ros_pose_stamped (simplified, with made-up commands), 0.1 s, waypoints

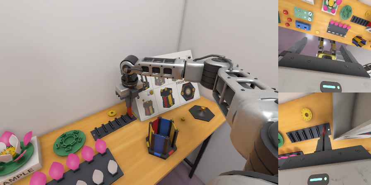R 517 -325 90, 12 -1 -99, -4 -100 0, 2. L 400 140 469, 0 0 -100, 0 -100 0, 110. Base. Camera 109 -56 482, 65 -52 -55, -63 -78 0
right_pose: {position: {x: 0.5173, y: -0.3248, z: 0.0903}, orientation: {x: 0.998, y: -0.022, z: 0.062, w: 0.003}}
right_gripper: {position: 0.0023}
left_pose: {position: {x: 0.4002, y: 0.1403, z: 0.4693}, orientation: {x: 1.000, y: 0.000, z: 0.000, w: 0.001}}
left_gripper: {position: 0.1100}
base: {forward: 0.0000, left: 0.0000, turn_left: 0.000}

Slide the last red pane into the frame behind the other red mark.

right_pose: {position: {x: 0.5171, y: -0.3251, z: 0.0909}, orientation: {x: 0.998, y: -0.022, z: 0.061, w: 0.002}}
right_gripper: {position: 0.0000}
left_pose: {position: {x: 0.4001, y: 0.1402, z: 0.4694}, orientation: {x: 1.000, y: 0.000, z: 0.000, w: 0.001}}
base: {forward: -0.0001, left: 0.0000, turn_left: 0.000}
